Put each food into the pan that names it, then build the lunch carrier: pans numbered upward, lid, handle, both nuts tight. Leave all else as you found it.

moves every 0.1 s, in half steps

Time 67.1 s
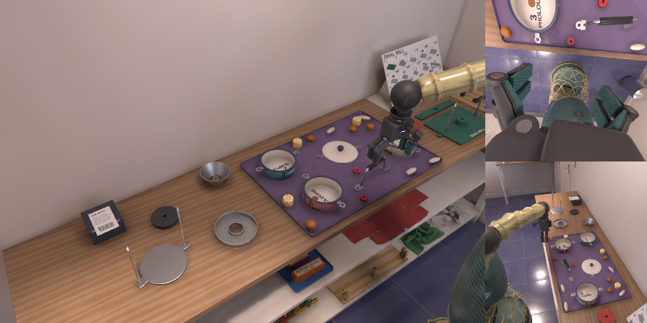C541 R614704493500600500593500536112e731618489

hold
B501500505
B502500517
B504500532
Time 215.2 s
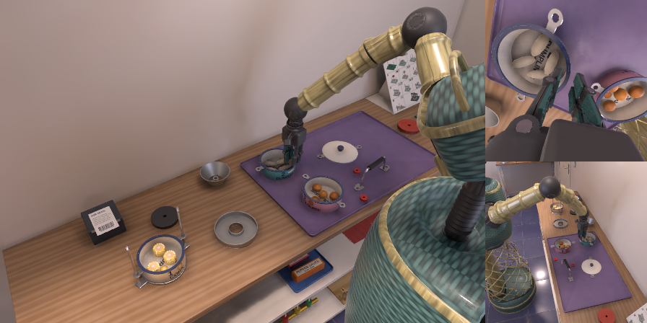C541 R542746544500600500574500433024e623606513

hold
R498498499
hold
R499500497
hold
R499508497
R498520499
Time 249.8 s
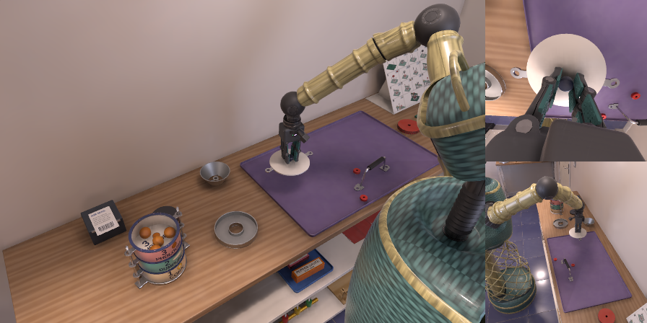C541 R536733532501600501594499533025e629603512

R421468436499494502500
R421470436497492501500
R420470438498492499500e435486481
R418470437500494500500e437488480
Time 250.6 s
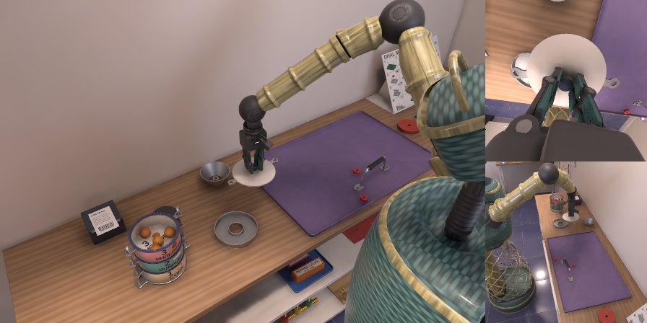C541 R500720504501600500590499543025e600596502

R418470437499494502500e436494471
R420470438499494502500e438496472
R421470436500492500500e437498469
R418470437500492500500e435498467
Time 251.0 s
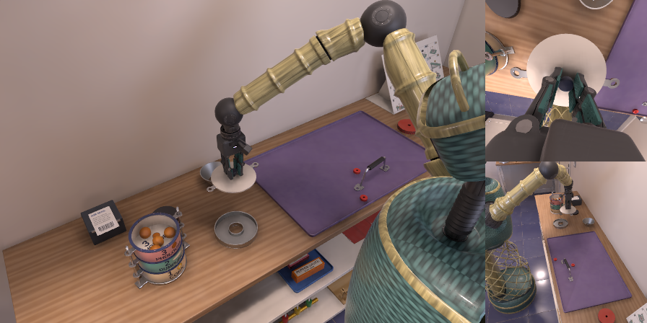C541 R483713490501600500588499548025e585595495

R418470437499494502500e436500465
R420468438499494502500e439502463
R423470437500492500500e439506463
R421470436500492500500e437508461
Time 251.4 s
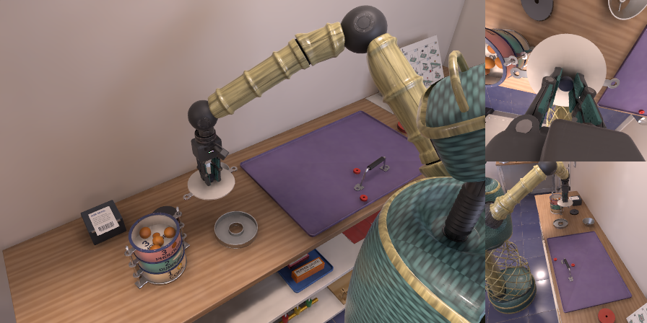C541 R465707477501600500585499552025e571596487

R418470437501494503500e438508459
R418470437501494503500e439510457
R421470436500492500500e438512455
R421470436500492500500e438516453
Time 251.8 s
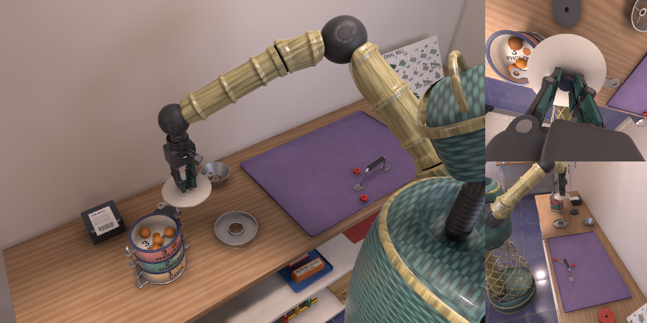C541 R447700463501600500582499557025e557598477

R420470438499492502500e439518451
R420474438499492502500e439522451
R421488436499494502500e433530449
R426512440499494502500e435538450
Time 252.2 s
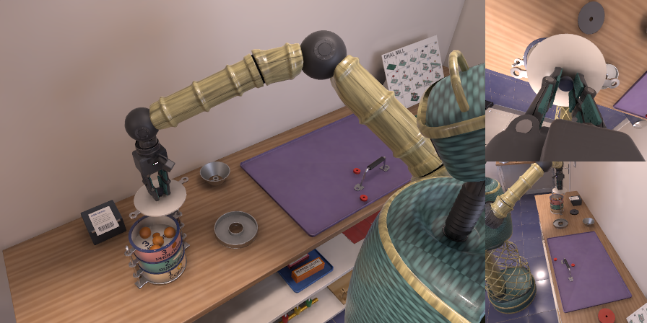C541 R429695449501600500579500561025e542604466

R446540455e446542466
R468558476502498501500e463540485
R488554492
R500538500
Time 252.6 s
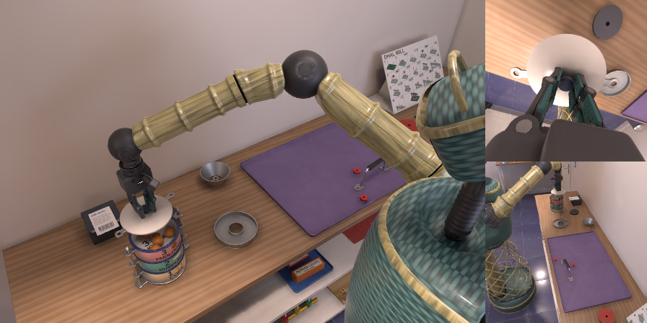C541 R421706443501600500578499563025e533612461

R503518499
hold
hold
hold
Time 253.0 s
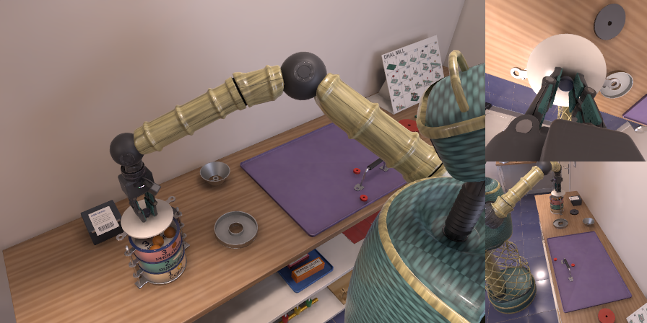C541 R421708442501600500578499563025e533613461

hold
hold
R502498501
R501498503
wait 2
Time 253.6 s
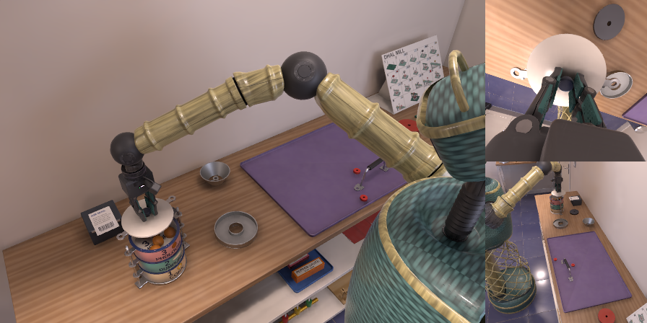C541 R421708443501600500578499563025e533613462

hold
hold
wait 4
R510504489
R521510478
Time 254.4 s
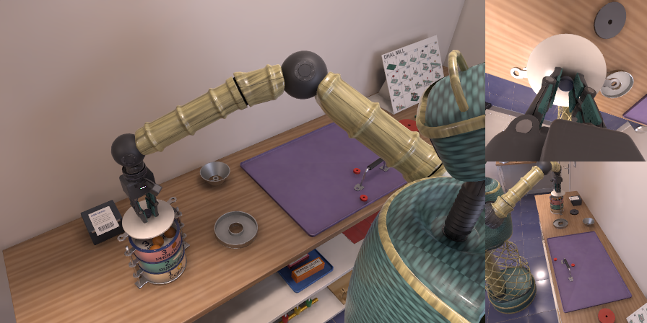C541 R422709441500600500578499563025e533612461

R521514478
R515516482
R506514489
hold
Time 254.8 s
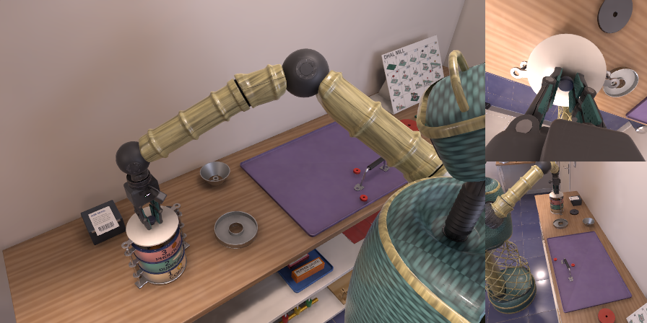C541 R425712438501600500578499563025e534611461

R501502498
R505502498
R504502499
R503502503
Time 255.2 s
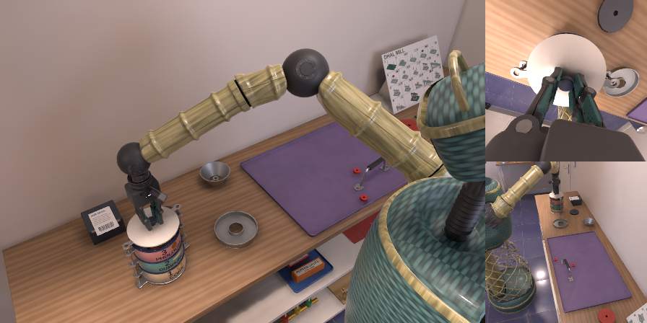C541 R425713438500600500578499563025e534611461

R501504504
R497502503
R496502499
R498502495
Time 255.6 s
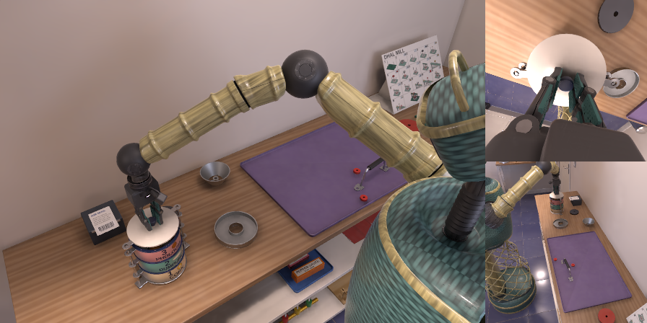C541 R425714438501600500578499563025e533612461

R499504496
R503502497
R504502499
R501502503
